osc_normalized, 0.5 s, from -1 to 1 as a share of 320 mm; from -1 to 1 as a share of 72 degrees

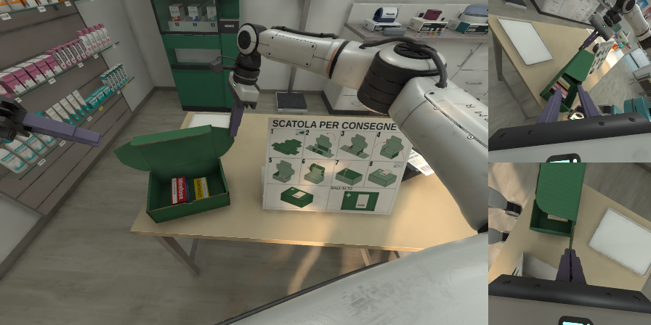R 605 -123 988, -2 24 -97, 100 1 -1, 2. L 575 233 1069, -5 -81 -59, -60 -45 66, 40. Base. Head -17 48. Camera 145 -23 1358, 64 -19 -74, -29 -96 0

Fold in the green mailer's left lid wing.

[0.000, 0.000, 0.000, 0.000, 0.000, 0.000, 1.00, 0.071, 0.027, -0.057, 0.400, -0.347, -0.469, 0.37, 0.000, 0.000, 0.000, 0.000, 0.000]
